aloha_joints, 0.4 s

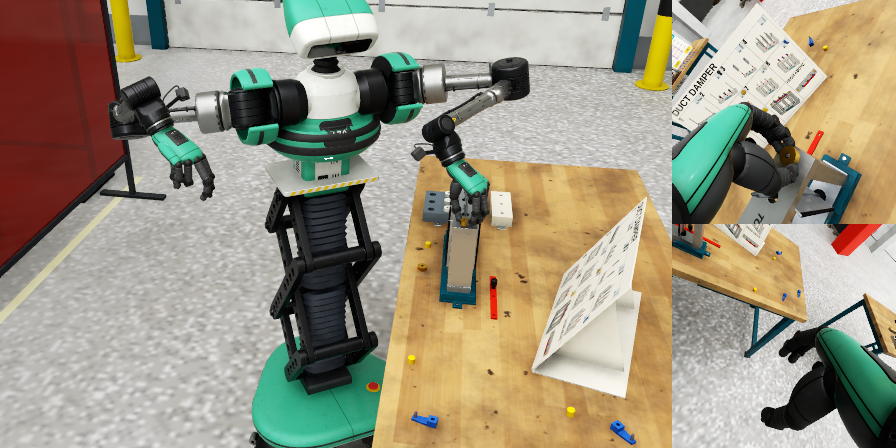R joints 110 110 -79 116 113 -86 -24, 311 -429 351, -2 -1 -100, 82 57 -2, 68, tips 15 5 124, 24 88 125, 6 88 125, -9 40 66, -21 39 59. L joints 111 54 -108 126 60 -86 99, 454 180 223, 1 0 -100, -90 -43 -1, 19, tips 14 -29 124, 24 -64 125, 6 -64 125, -10 -40 65, -21 -39 59. Torso joints 345. Base. Camera 1678 -653 1012, -81 33 -49, 38 93 0
[1.932, 0.947, -1.884, 2.192, 1.039, -1.499, 1.723, 0.20, 0.014, -0.029, 0.124, 0.024, -0.064, 0.125, 0.006, -0.064, 0.125, -0.010, -0.040, 0.065, -0.021, -0.039, 0.059, 1.923, 1.927, -1.373, 2.029, 1.978, -1.496, -0.425, 0.71, 0.015, 0.005, 0.124, 0.024, 0.088, 0.125, 0.006, 0.088, 0.125, -0.009, 0.040, 0.066, -0.021, 0.039, 0.059, 0.345, 0.000, 0.000, 0.000]

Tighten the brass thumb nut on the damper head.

[1.956, 1.118, -1.912, 2.221, 1.077, -1.162, 1.196, 0.04, 0.015, -0.040, 0.122, 0.023, -0.058, 0.124, 0.006, -0.059, 0.123, -0.010, -0.040, 0.061, -0.020, -0.040, 0.054, 1.923, 1.925, -1.371, 2.027, 1.978, -1.499, -0.424, 0.71, 0.015, 0.006, 0.124, 0.024, 0.088, 0.125, 0.006, 0.088, 0.125, -0.010, 0.040, 0.066, -0.020, 0.039, 0.059, 0.344, 0.000, 0.000, 0.000]
